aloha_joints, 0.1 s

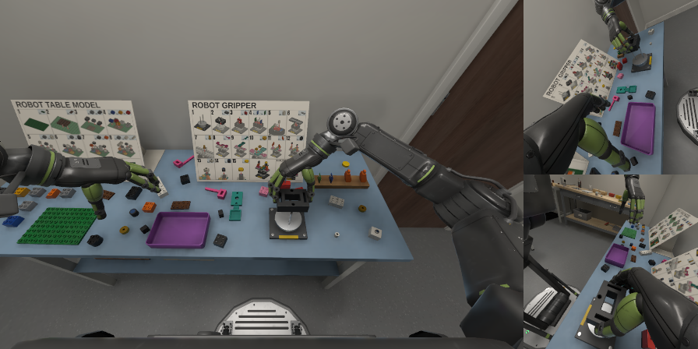R joints 66 38 -63 95 111 -84 -29, 387 -83 976, -41 1 -91, 1 100 0, 78, tips 14 1 125, 21 94 126, 4 94 125, -13 94 122, -27 92 108. L joints 79 96 -71 129 108 -61 -20, 337 304 1039, 0 0 -100, -63 77 0, 96, tips 15 12 123, 21 -106 124, 4 -106 125, -13 -107 122, -28 -104 102. Torso joints 434. Base. Head 0 49. Camera 100 1 1401, 66 0 -75, 0 -100 0
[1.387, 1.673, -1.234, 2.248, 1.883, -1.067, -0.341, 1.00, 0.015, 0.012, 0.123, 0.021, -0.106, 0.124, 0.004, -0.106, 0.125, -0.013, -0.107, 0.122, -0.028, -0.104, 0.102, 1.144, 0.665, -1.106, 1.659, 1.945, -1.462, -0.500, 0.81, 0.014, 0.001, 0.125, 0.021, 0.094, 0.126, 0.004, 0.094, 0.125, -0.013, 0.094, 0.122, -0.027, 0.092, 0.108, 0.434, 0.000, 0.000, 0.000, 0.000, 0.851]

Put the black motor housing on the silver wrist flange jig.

[1.387, 1.673, -1.234, 2.248, 1.883, -1.067, -0.341, 1.00, 0.015, 0.012, 0.123, 0.021, -0.106, 0.124, 0.004, -0.106, 0.125, -0.013, -0.107, 0.122, -0.028, -0.104, 0.102, 1.143, 0.664, -1.107, 1.656, 1.944, -1.462, -0.503, 0.66, 0.015, 0.034, 0.122, 0.020, 0.075, 0.125, 0.004, 0.085, 0.125, -0.012, 0.088, 0.122, -0.027, 0.093, 0.108, 0.434, 0.000, 0.000, 0.000, -0.002, 0.850]
